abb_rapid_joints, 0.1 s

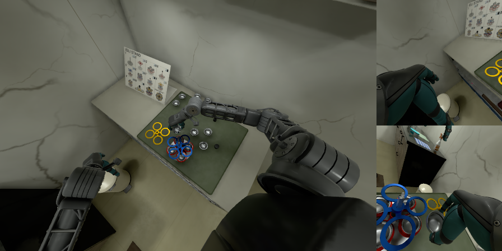R joints 6 49 -22 106 63 -55 -27, 475 -259 970, 1 1 -100, 67 75 2, 32, tips 15 14 124, 15 78 125, 7 44 64, -10 42 56. L joints 49 37 -61 115 28 -87 63, 527 102 1107, 0 0 -100, -100 0 0, 96, tips 15 12 123, 21 -106 124, 4 -106 125, -13 -107 122. Torso joints 529. Base. Camera 201 -48 1673, 29 -35 -89, -76 -65 0
T_ROB_R: MoveAbsJ [5.7,49.4,-22.5,106.2,63.4,-54.6,-26.7], vmax, fine, tool0;
T_ROB_R: g_MoveTo 31.8;
T_ROB_R: Set_thumb [15.2,14.1,124.5];
T_ROB_R: Set_index [14.8,77.8,125.4];
T_ROB_R: Set_middle [6.7,44.0,63.9];
T_ROB_R: Set_ring [-10.3,42.5,56.5];
T_ROB_L: MoveAbsJ [48.8,36.8,-61.0,114.8,27.7,-87.4,62.6], vmax, fine, tool0;
T_ROB_L: g_MoveTo 96.0;
T_ROB_L: Set_thumb [15.0,12.0,123.1];
T_ROB_L: Set_index [21.1,-105.6,124.2];
T_ROB_L: Set_middle [4.0,-106.2,125.3];
T_ROB_L: Set_ring [-12.6,-106.9,121.5];
Set_torso [529.3];
Set_base [0.0,0.0,0.0];

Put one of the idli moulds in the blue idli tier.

T_ROB_R: MoveAbsJ [5.5,47.7,-24.3,110.1,58.1,-55.6,-21.1], vmax, fine, tool0;
T_ROB_R: g_MoveTo 17.1;
T_ROB_R: Set_thumb [16.2,31.7,122.2];
T_ROB_R: Set_index [16.8,61.2,123.0];
T_ROB_R: Set_middle [6.7,45.0,63.1];
T_ROB_R: Set_ring [-10.4,43.4,55.5];
Set_base [-0.2,0.0,0.0];
